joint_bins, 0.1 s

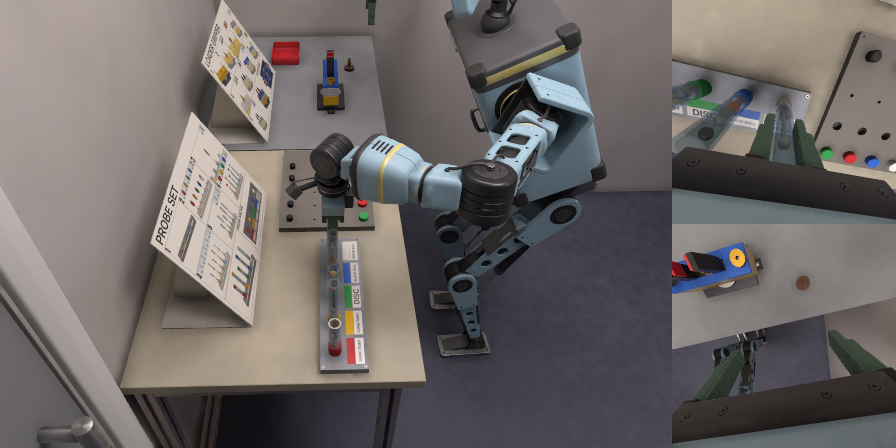R joints 23 110 20 113 114 -96 29, 380 -441 218, 0 0 -100, 0 -100 0, 110. L joints 136 62 -111 98 -82 84 -146, 511 388 76, 0 0 -100, 1 -100 0, 24. Torso joints 404. Base. Camera 516 1237 935, -1 -71 -70, -100 2 0

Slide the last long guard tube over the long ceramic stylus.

128 128 128 128 128 128 128 255 127 128 128 128 128 127 128 1 128 128 128 128
